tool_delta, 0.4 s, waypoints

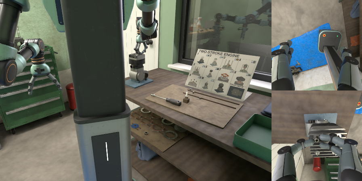R 37 302 1423, -1 100 0, -71 -1 -71, 13, tips 0 -15 130, 12 15 131, -12 14 130. L -498 374 905, 1 100 0, 97 -1 26, 126, tips 0 75 145, 12 -74 147, -12 -74 147. Base. Camera 540, -1 40 92, 100 2 0

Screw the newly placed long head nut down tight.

R501503500501500429489t500505500i500495500m500495501 L500500500500500500500
